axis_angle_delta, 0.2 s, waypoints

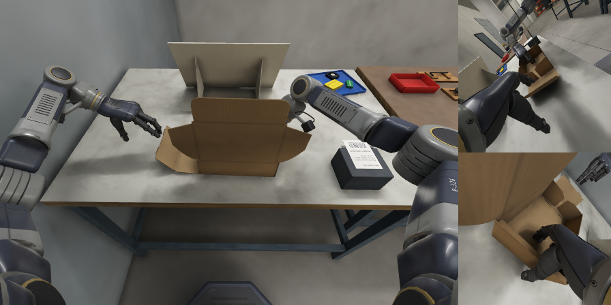R 562 -124 802, 1 -11 -99, -13 98 -11, 79, tips 15 -2 124, 24 93 125, 6 90 125, -10 41 65, -22 40 59. L 560 282 873, -1 -25 -97, 4 97 -26, 96, tips 15 12 123, 24 -106 124, 6 -106 126, -10 -40 66, -21 -39 59. Base. Head 0 50. Camera 109 1 1326, 64 0 -77, 0 -100 0

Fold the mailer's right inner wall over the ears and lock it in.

right position: 0.0 -0.1 -0.8; rotation: -0.98 -0.09 -0.20 1.0; gripper: 7.9; thumb: 0.0 0.1 0.0; index: 0.0 0.1 0.0; middle: 0.0 0.0 0.0; little: 0.0 0.0 0.0
left position: 0.2 3.2 -5.3; rotation: 1.00 0.02 -0.06 4.6; thumb: 0.0 0.0 0.0; index: 0.0 0.0 0.0; middle: 0.0 0.0 0.0; ring: 0.0 0.0 0.1; little: 0.0 0.0 0.0
base: 0.0 0.0 0.0
head: 0.1 -0.7
